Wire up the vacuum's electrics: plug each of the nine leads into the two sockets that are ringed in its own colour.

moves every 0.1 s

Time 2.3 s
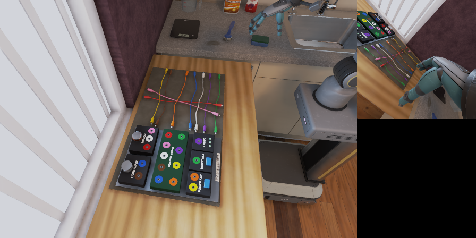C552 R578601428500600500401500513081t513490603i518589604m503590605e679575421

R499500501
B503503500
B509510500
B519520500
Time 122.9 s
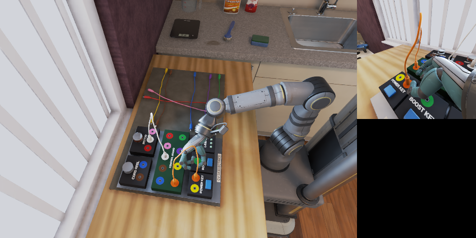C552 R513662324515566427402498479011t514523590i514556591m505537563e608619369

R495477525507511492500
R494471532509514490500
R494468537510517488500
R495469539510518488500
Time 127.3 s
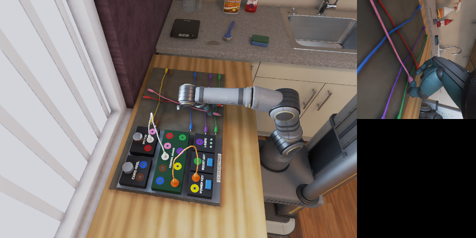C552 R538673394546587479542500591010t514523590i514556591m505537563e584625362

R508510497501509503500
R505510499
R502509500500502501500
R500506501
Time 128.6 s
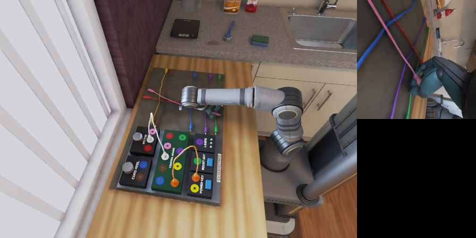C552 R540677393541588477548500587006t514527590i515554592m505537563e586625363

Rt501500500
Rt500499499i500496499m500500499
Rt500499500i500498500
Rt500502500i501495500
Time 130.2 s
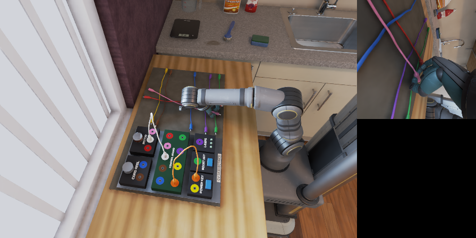C552 R540677393541588477548500588001t515532591i514556592m505537563e586625363

Rt500502498i501495498m500500498
Rt500504497i501493497m500500497
hold
Rm500500497
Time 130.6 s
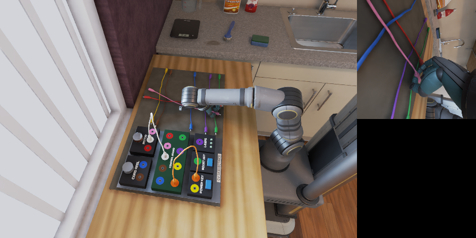C552 R540677393541588477548500588000t515533589i515554591m505537560e586625363

Rt501503498
Rm500500497
hold
Rm500500497
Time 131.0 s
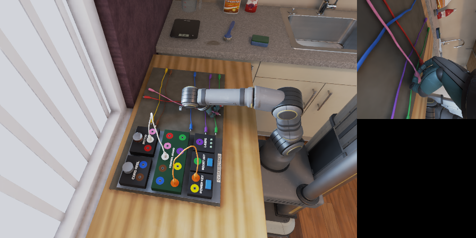C552 R540677393541588477548500588000t515533589i515554591m505537557e586625363

hold
Rt500503499
Rt499500500i501496499m500500501
Rt499494502i500499500m500500505
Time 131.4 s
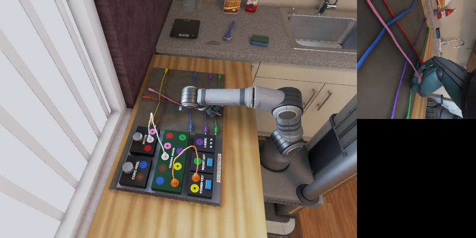C552 R540677393541588477548500588000t515533589i515554591m505537555e586625363

Rt500490503i500502501
Rt500490502m500500505
Rt500493500i500503500m500500504
hold
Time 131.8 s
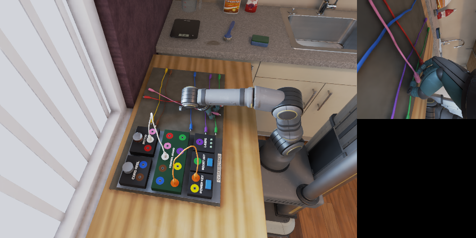C552 R540677393541588477548500588010t515523591i515555591m505536562e586625363

Rt500500499i499502500
hold
Ri499502501
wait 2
R500499501
R500498501
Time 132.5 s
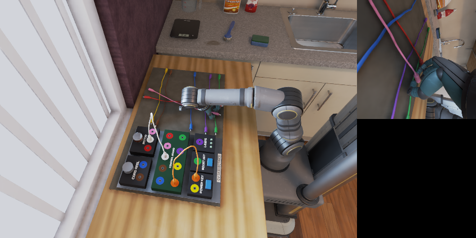C552 R540677393541588477548500588011t515523590i514557592m505536563e586625363

Ri500500501
Ri500499500
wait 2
Rt500504500i501494499
hold
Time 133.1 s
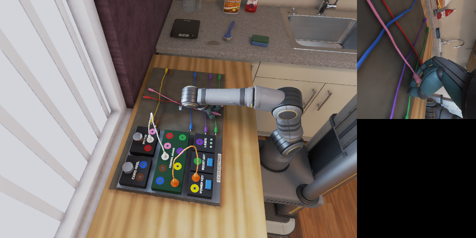C552 R540677393541588477548500588010t515524590i514556592m505536563e586625363

Ri501495500
Rt500502500i500495500
Ri500495500
Rt500502500i500495500
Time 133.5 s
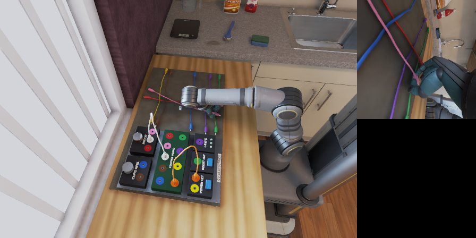C552 R540677393541588477548500588003t515527590i515550592m505536563e586625363

Rt500499500i500498499
Rt500503498i501495497m500500498
Rt501506497i502493496m500500497
hold
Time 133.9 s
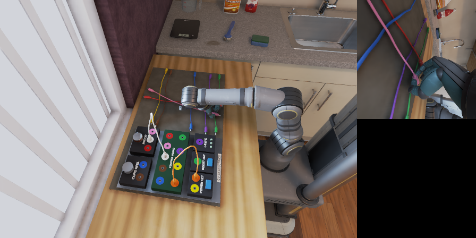C552 R540677393541588477548500588002t515527590i516548592m505536561e586625363

Rm500500497
Rm500500497
hold
Ri500493497m500500497
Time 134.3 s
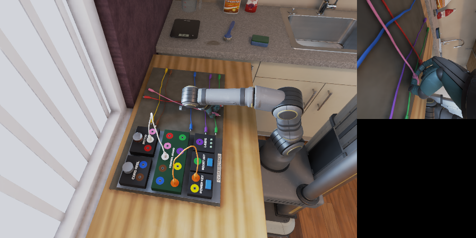C552 R540677393541588477548500588002t515528590i517548592m505536558e586624363

hold
hold
Rt500506498m500500498
hold
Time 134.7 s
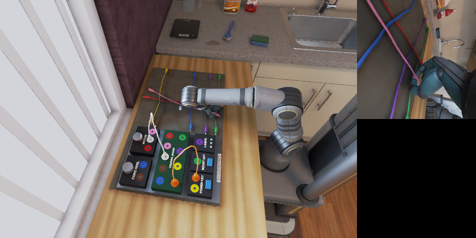C552 R540677393541588477548500588002t515528590i515547592m505536555e586625363

R499497501t501510496i502490494m500501498
R500494501t502513494i503487492
R500489501
R500485500m500501499
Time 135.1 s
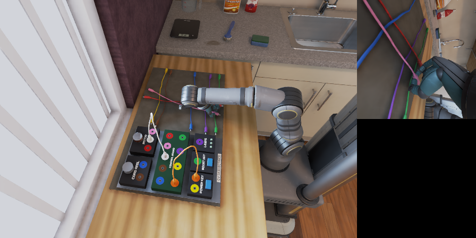C552 R540675393541588477548500588001t515528590i515547592m505537553e586624363

R500484500t501513494
R500486500
R500491501
hold
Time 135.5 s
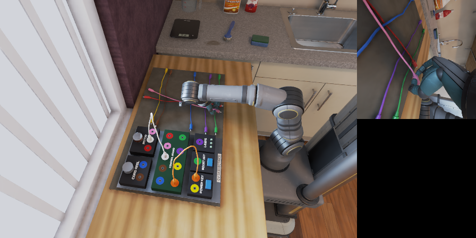C552 R540670393541588477548500588001t515529590i515547592m505538553e586624363

hold
R500499500
hold
hold
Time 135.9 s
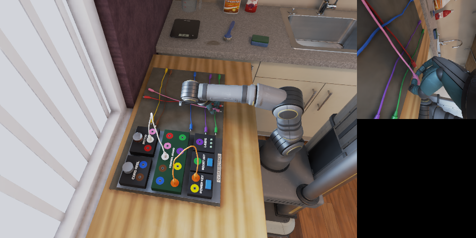C552 R540670393541588477548500588001t515529590i515547592m505538553e586624363

hold
hold
hold
R501488501499498503500
R502475500498495507500e515494499
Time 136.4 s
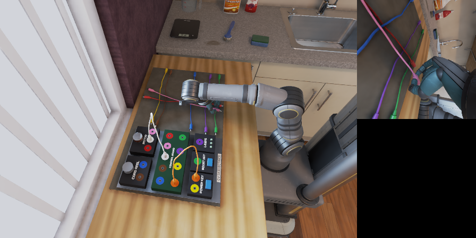C552 R540668393540589477547501588001t515529590i515547592m505538553e587624363

R503457499497492513500e523492496
R504446499497490516500e527492491
R505439499496489518500e525494489
R505437499496488519500e520497486
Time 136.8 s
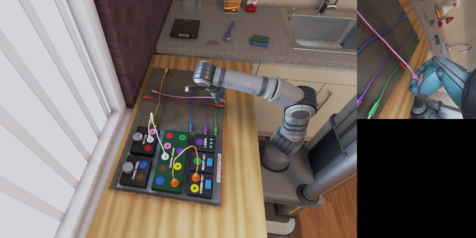C552 R541651392526594478536512592001t515529590i515547592m505538553e594622361

R501439499496487519500e513499488
R496442498496487520500e505500492
R486451498496487520500e496501496
R477461497496487520500
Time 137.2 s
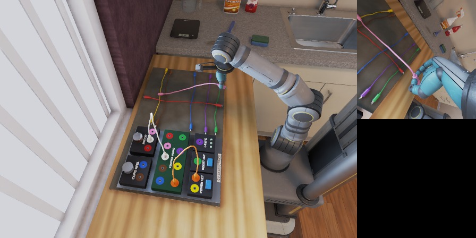C552 R538633392508597476518523596001t515529590i515547592m505538553e597621358

R465473497496487520500
R455483496495487520500
R447490496495487520500
R443494496495487520500
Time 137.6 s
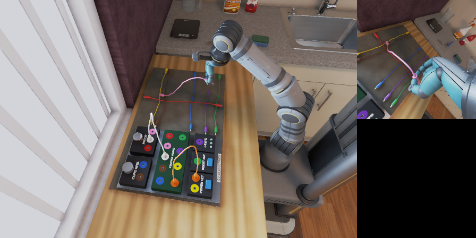C552 R523627390490595471498529596001t515529590i515547592m505538553e590623358

R441495496496487521500
R440496496495487521500
R440496496495487521500
R440497496495487521500
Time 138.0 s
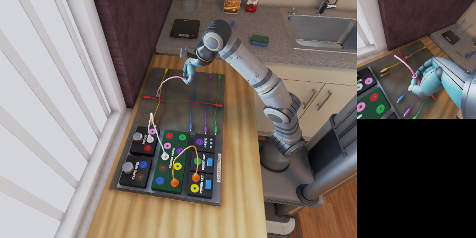C552 R503626388474589464477531592001t515529590i515547592m505538553e582626361

R440497496495487521500
R440497496495488521500
R442499495495488521500
R446503493495487521500
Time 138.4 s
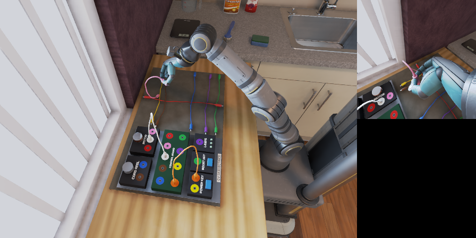C552 R484625386460580455457527586001t515529590i515547592m505538553e574631365

R454511489495487522500
R463520485495487522500
R475532479495488521500
R486545474495487521500
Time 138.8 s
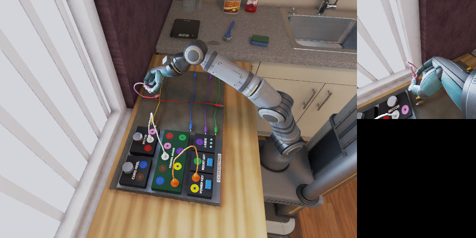C552 R471631381450566444439519577001t515529590i515547592m505538553e578628363

R496556469495487520500
R502563466495487520500
R506561467496489518500
R506555471497491516500
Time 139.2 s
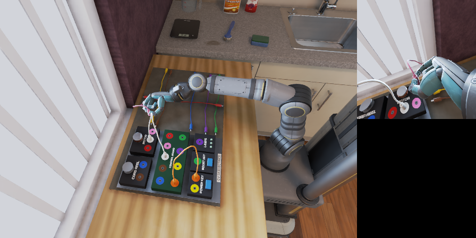C552 R471650370446551433425507566001t515529590i515547592m505538553e592622364

R505543479498493512500
R503532486499495509500
R502518493499497506500
hold
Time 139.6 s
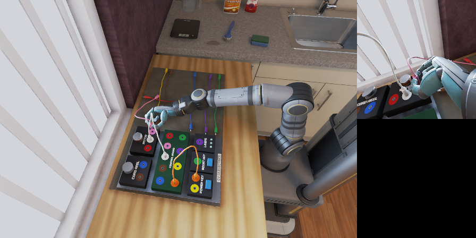C552 R472660364445544429421500561001t515529590i515547592m505538553e593622365

hold
R500500500
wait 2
R499503500
R499506500
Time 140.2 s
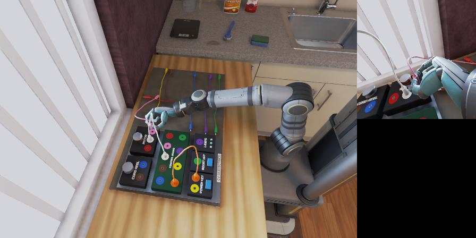C552 R472660364445544429421500561001t515529590i515547592m505538553e593622365

R500508500
R500508500501500500500
R500507500
R500506500
